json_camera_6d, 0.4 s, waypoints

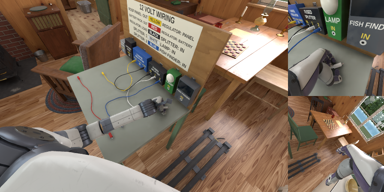R 601 -14 91, 0 64 77, 41 -70 58, 96, tips 15 -12 123, 21 106 124, 4 106 125, -13 107 122, -28 104 102. L 128 78 747, 52 55 66, 1 77 -64, 15, tips 17 -26 106, 18 -68 107, 6 -44 74, -10 -40 66, -21 -39 60. Base. Head 24 50. Camera 620, 0 -64 -77
{"right": {"position": [0.601, -0.014, 0.091], "rotation": [-0.912, -0.315, 0.262, 0.410, -0.701, 0.584], "gripper": 0.096, "thumb": [0.015, -0.012, 0.123], "index": [0.021, 0.106, 0.124], "middle": [0.004, 0.106, 0.125], "ring": [-0.013, 0.107, 0.122], "little": [-0.028, 0.104, 0.102]}, "left": {"position": [0.128, 0.078, 0.747], "rotation": [0.856, -0.336, -0.392, 0.008, 0.768, -0.640], "gripper": 0.015, "thumb": [0.017, -0.026, 0.106], "index": [0.018, -0.068, 0.107], "middle": [0.006, -0.044, 0.074], "ring": [-0.010, -0.040, 0.066], "little": [-0.021, -0.039, 0.060]}, "base": [0.000, 0.000, 0.000], "head": [0.421, 0.877]}

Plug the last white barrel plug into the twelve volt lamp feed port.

{"right": {"position": [0.601, -0.014, 0.091], "rotation": [-0.912, -0.315, 0.262, 0.410, -0.701, 0.584], "gripper": 0.096, "thumb": [0.015, -0.012, 0.123], "index": [0.021, 0.106, 0.124], "middle": [0.004, 0.106, 0.125], "ring": [-0.013, 0.107, 0.122], "little": [-0.028, 0.104, 0.102]}, "left": {"position": [0.128, 0.079, 0.749], "rotation": [0.857, -0.336, -0.391, 0.008, 0.768, -0.641], "gripper": 0.007, "thumb": [0.017, -0.030, 0.107], "index": [0.019, -0.061, 0.108], "middle": [0.006, -0.044, 0.074], "ring": [-0.010, -0.041, 0.066], "little": [-0.021, -0.039, 0.060]}, "base": [0.000, 0.000, 0.000], "head": [0.422, 0.877]}
